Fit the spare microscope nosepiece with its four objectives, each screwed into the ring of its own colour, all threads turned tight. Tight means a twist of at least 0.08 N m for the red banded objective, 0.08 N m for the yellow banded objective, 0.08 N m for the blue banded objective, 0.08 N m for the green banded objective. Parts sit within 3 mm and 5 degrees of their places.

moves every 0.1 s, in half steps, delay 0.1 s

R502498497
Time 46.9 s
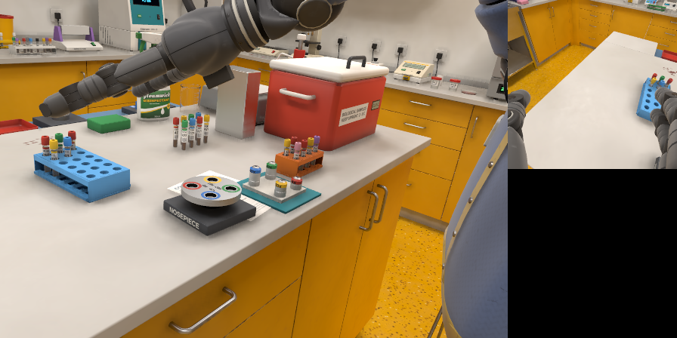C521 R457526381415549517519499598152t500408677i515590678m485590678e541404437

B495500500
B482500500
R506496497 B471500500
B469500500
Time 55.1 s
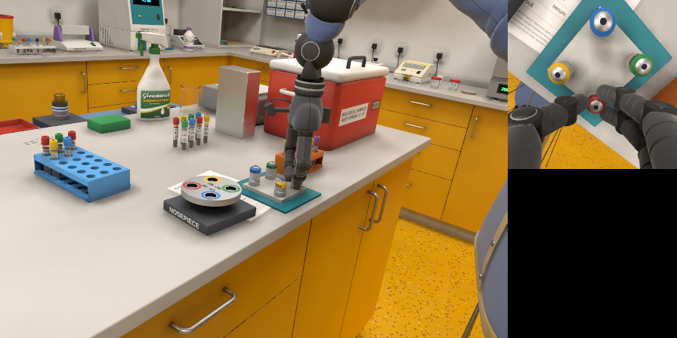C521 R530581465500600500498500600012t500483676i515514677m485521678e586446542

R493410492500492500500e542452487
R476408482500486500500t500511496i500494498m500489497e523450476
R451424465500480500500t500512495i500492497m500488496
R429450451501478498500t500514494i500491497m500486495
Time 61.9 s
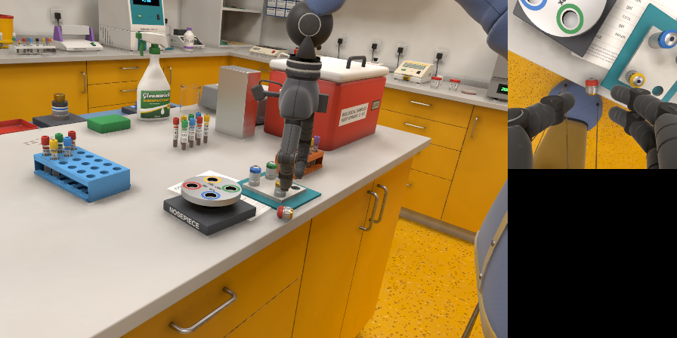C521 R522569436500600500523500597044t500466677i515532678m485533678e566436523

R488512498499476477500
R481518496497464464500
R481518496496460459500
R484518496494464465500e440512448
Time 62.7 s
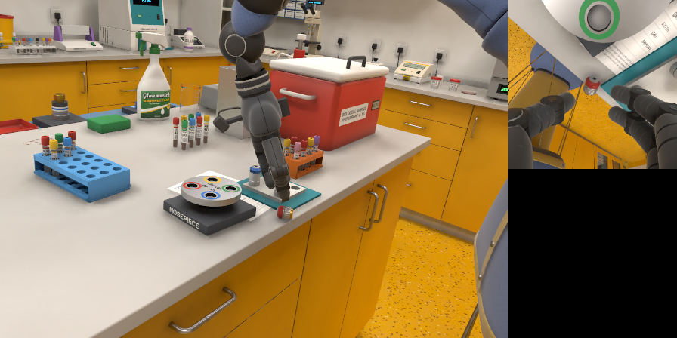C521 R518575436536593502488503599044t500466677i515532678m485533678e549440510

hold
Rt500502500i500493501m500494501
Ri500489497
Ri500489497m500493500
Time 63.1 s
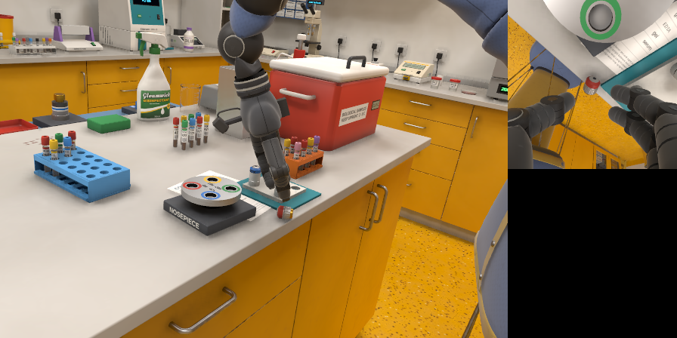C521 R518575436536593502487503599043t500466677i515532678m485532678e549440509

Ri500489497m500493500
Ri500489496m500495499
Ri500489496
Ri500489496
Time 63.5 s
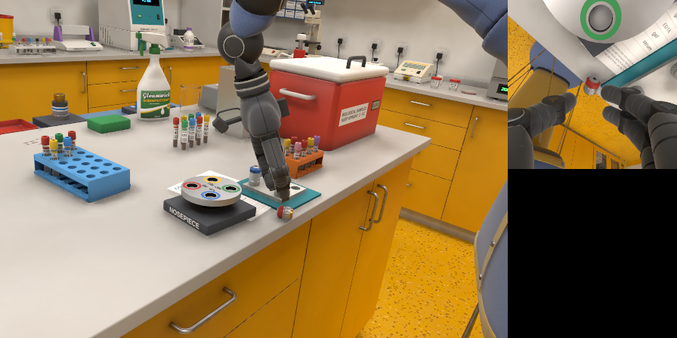C521 R518575436536593502487503599030t500468677i515518675m485524678e549440509

Ri500490495
Ri500490495
Ri500490495
Ri500490494
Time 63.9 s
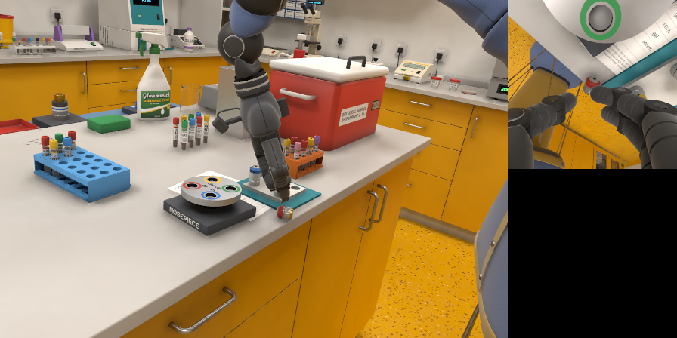C521 R518575436536593502488503599024t500468677i515505669m485523678e549440509

Ri500491495
Ri500493496
R501504498i500494497
R501510498
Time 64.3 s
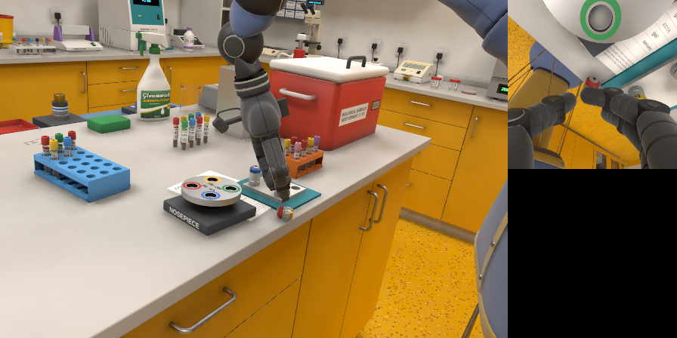C521 R518575436536593502488503599018t500468677i515495664m485523678e549440509

R502518497
R502520497
R501522498
R501524498
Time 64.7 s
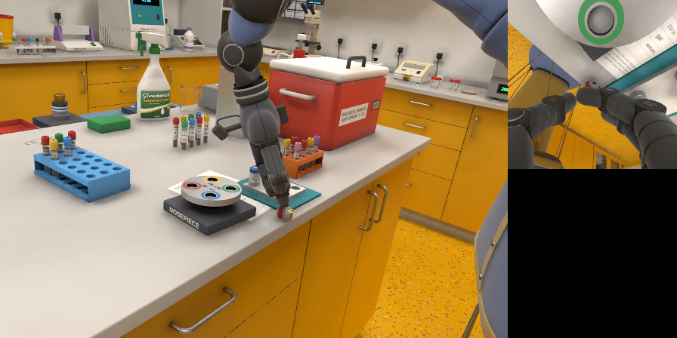C521 R518579436536593502487503599016t500468677i515491662m485523678e547443510

R502524497
R502524497
R501522498
R501522498
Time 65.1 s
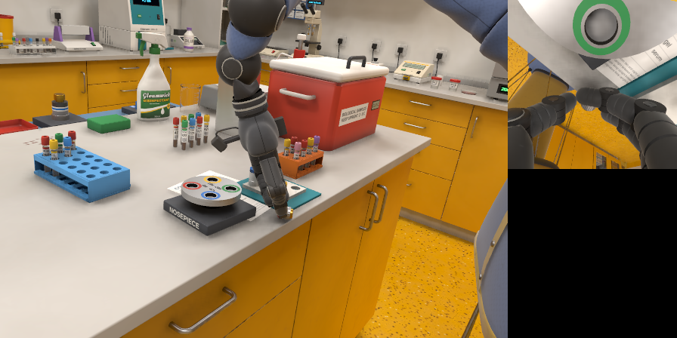C521 R518585436536593502488503599016t500468677i515491662m485523678e544447510

R501518498
R502512497
R500508496m500501502
Rm500500502
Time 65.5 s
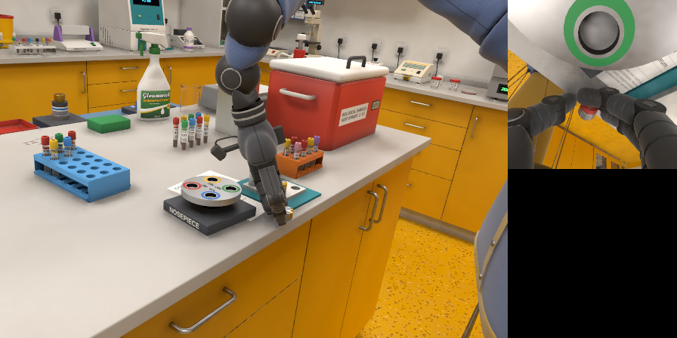C521 R518588436536593502488502599016t500468677i515491662m485522677e543449510

Rt500499499m500498501
Rm500498501
R502506497501500503500t500500499m500497501
R501502494503500502500
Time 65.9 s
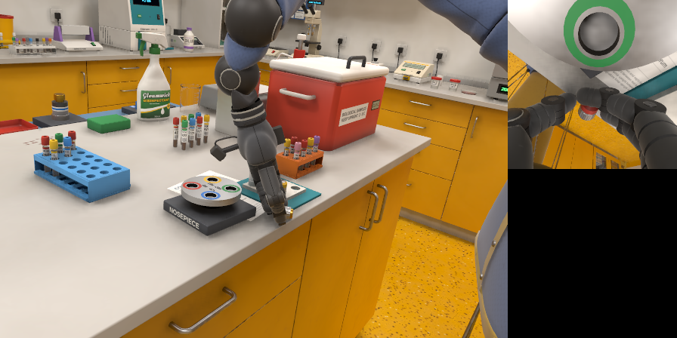C521 R518588436536593503488502599016t500468676i515491662m485521677e542449509

R501498494507500499500t500501501e489490475
Rt500502501m500500501
R501500494502500501500m500501501
Rt500501502
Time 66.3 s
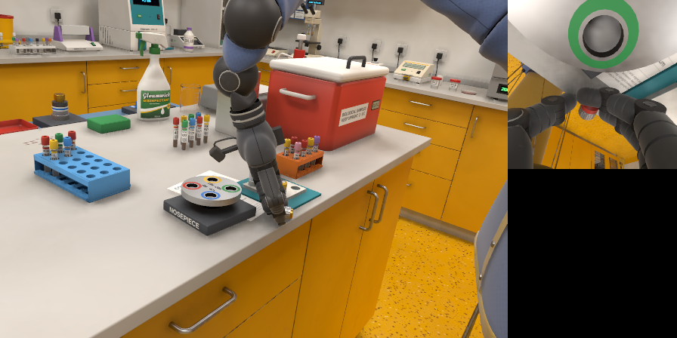C521 R518588436537593507488498599014t500469676i515491662m485520678e541447505

R503500499502500501500t500500502m500502500
Rt500498501
Rt500497500
Rt500496499
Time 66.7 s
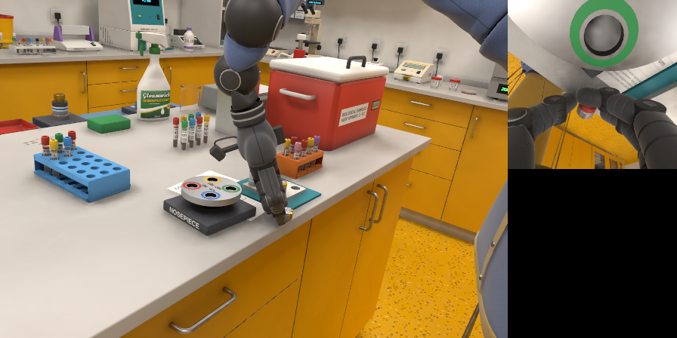C521 R518587436536593506488498599015t500469678i515491662m485522679e541447506

Rt500499499m500496501
R502502497t500504502
Rt500504503
Rm500496501
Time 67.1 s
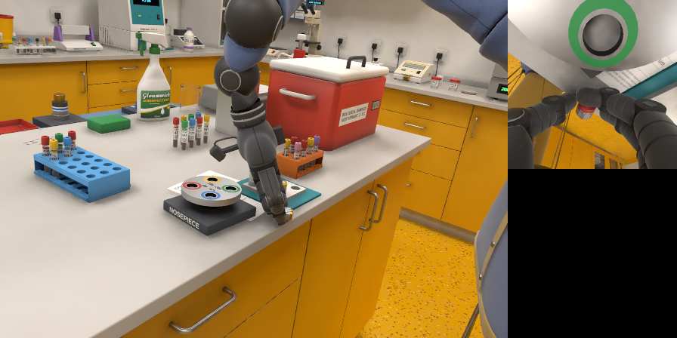C521 R518588436536593507488498599014t500469677i515491662m485520680e541447506

Rt500502501m500495500
Rm500494499
Rm500493498
hold
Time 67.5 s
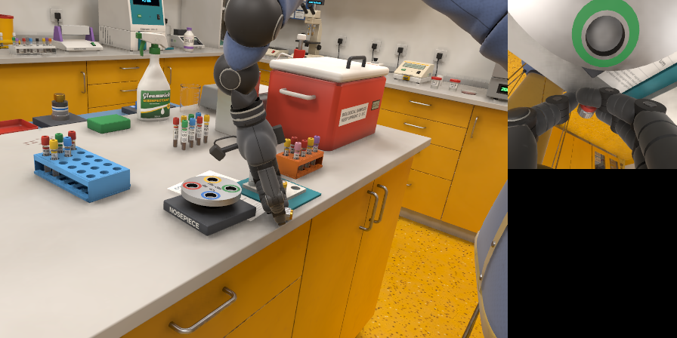C521 R518587436536593506488498599010t500471679i515491662m485515679e541447506

Rm500495499
Rm500495498
Rm500494498
Rm500494497
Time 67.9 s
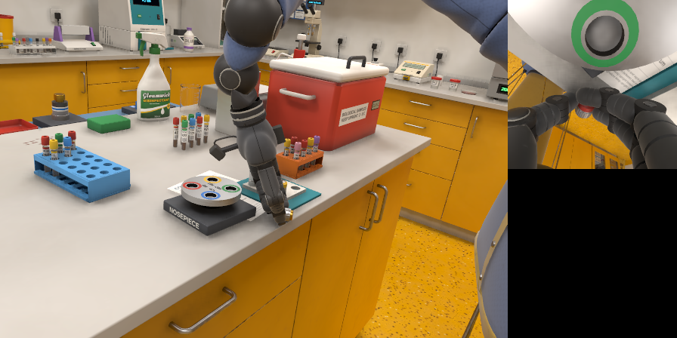C521 R518587436536593506488498599008t500471679i515491662m485511678e541447506

hold
Rm500496498
R503502499
R503498499m500498499
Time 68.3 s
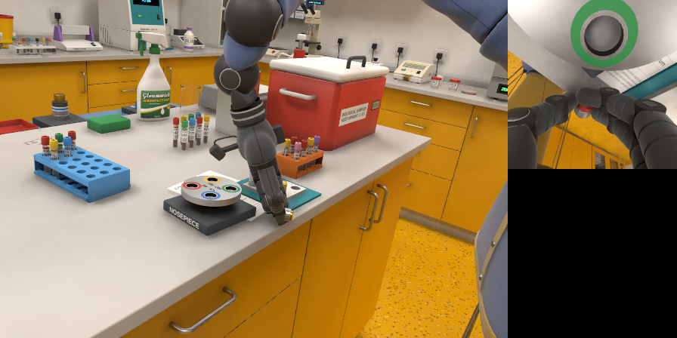C521 R518587436536593506488498599008t500470679i515491662m485509678e541447506

R504494497m500499500
R504492497m500500501
R502492497m500501501
Rm500502501
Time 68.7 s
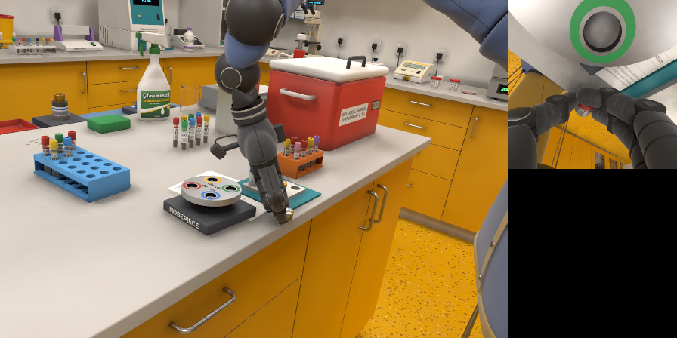C521 R518586436536593507488497599007t500471679i515491662m485510678e542446506

Rm500501500
hold
hold
hold
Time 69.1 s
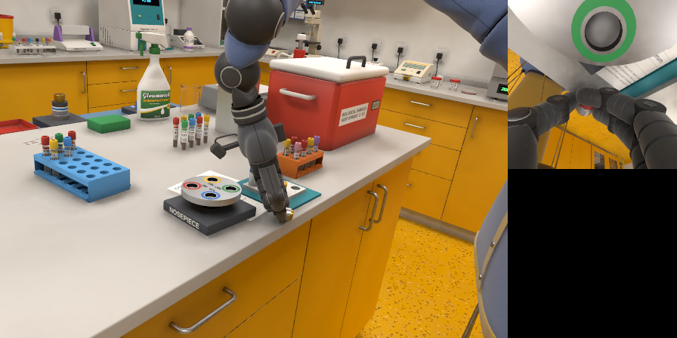C521 R518586436536593507488497599007t500472679i515491662m485511678e542446505

hold
hold
hold
hold
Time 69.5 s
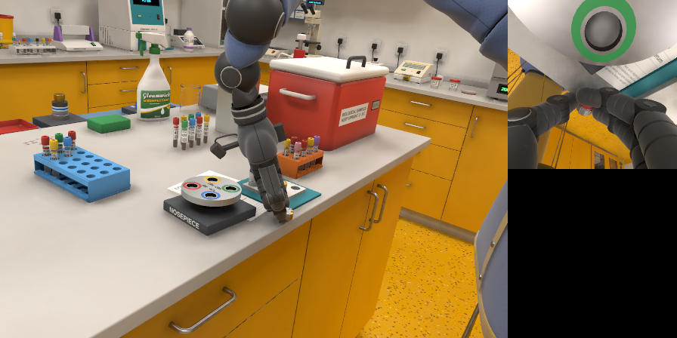C521 R518586436536593507488497599007t500472679i515491662m485511678e542446505

Rt500507498m500504500
Rt500504498
Rt500502498
Rm500504500
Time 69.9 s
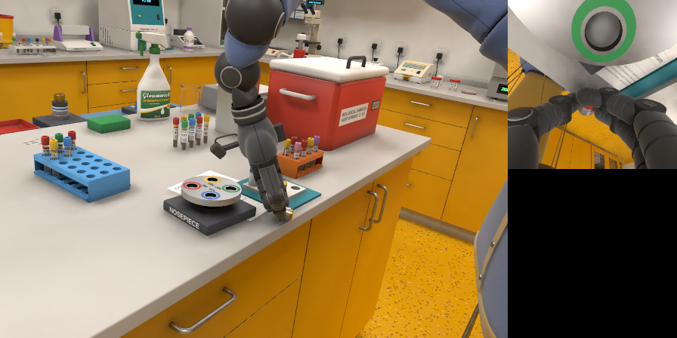C521 R518586436536593507488497599004t500476678i515491662m485514678e541446505

Rt500498499m500504500
hold
hold
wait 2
R500502496496498500500
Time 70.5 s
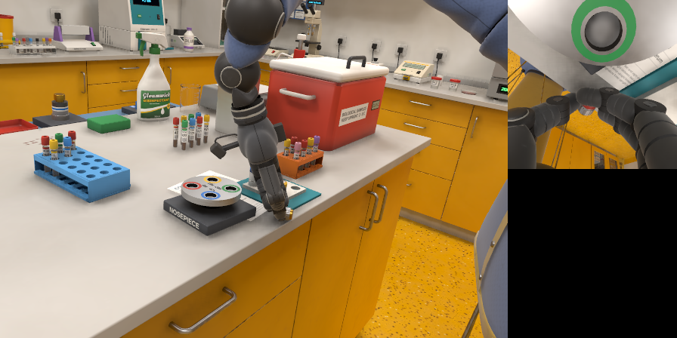C521 R518586436536593507488497599008t500474676i515491662m485518678e542446505

R499504493493494501500
R499504493492496502500
R499502493492498502500
R499502493493500501500
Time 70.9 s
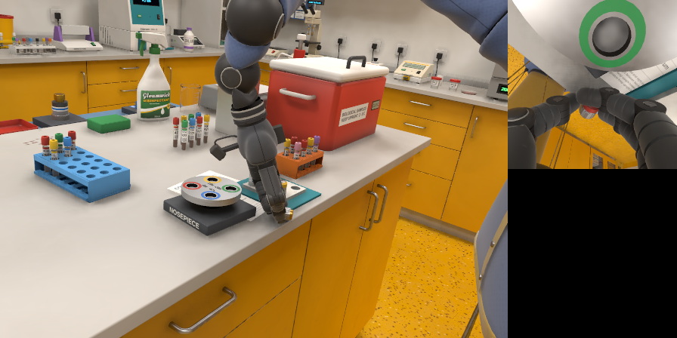C521 R518587435535594503485502599008t500474676i515491662m485519679e542447507

R499500493495500502500m500500499
R499500493495500502500
R501498494495500502500
hold
